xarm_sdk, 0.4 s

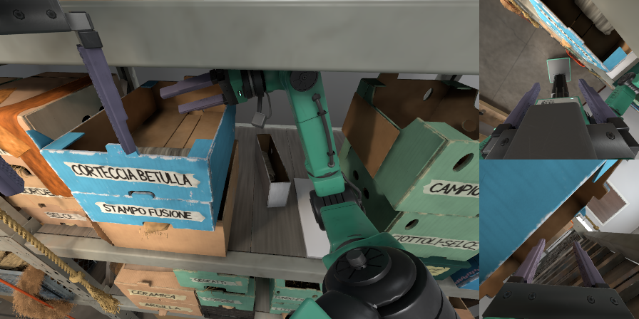R 491 -201 1434, 60 76 -26, -38 56 74, 58. L 329 -29 1472, 0 0 -100, 0 -100 0, 80. Camera 119 -57 1582, 61 -50 -62, -64 -77 0
right.set_servo_cartesian([491.3, -201.4, 1434.5, 109.4, 38.7, 153.9])
right.set_gripper_position(613)
left.set_servo_cartesian([329.4, -29.4, 1471.6, -179.9, 0.1, 0.0])
left.set_gripper_position(850)

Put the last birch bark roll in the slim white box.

right.set_servo_cartesian([488.6, -159.9, 1403.1, 126.2, 45.0, 174.2])
left.set_servo_cartesian([329.9, -29.3, 1471.5, -180.0, 0.1, 0.0])
